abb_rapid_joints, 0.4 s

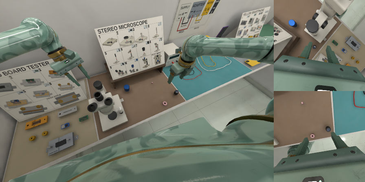R joints 95 71 -103 119 110 -93 68, 399 -338 177, 0 0 -100, 13 -99 0, 77. L joints 97 36 -94 85 145 -106 -65, 484 161 243, -29 -21 -94, -56 83 -1, 48. Torso joints 335. Base. Camera 133 -19 604, 50 -15 -85, -28 -96 0
T_ROB_R: MoveAbsJ [95.4,71.1,-103.2,118.7,110.0,-92.6,68.4], vmax, fine, tool0;
T_ROB_R: g_MoveTo 76.8;
T_ROB_L: MoveAbsJ [97.0,36.2,-94.4,85.3,144.6,-106.1,-64.7], vmax, fine, tool0;
T_ROB_L: g_MoveTo 47.7;
Set_torso [335.0];
Set_base [0.0,0.0,0.0];

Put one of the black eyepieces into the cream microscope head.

T_ROB_L: MoveAbsJ [88.6,42.6,-93.0,85.9,134.4,-84.6,-50.4], vmax, fine, tool0;
